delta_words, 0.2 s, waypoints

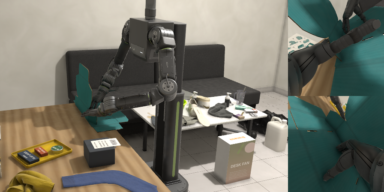R -248 706 1863, -4 100 -3, -58 -4 -81, 81, tips 13 -12 103, 18 89 104, 4 90 105, -11 90 102, -24 88 86. L -236 700 1661, -14 97 22, 76 25 -60, 81, tips 102 -1 27, 27 -126 73, 4 -129 85, -15 -121 82, -32 -104 71. Base. Camera 1499, 1 31 95, 100 -3 0

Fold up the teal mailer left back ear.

R right 1 down 11 away 1 tipaway 1 tipright 1 close 6t503506502i500500500m501499501 L right 21 up 1 near 7 tipaway 6 cw 5 tipright 5t500500500i493510513m500500500l499500500 B500500500
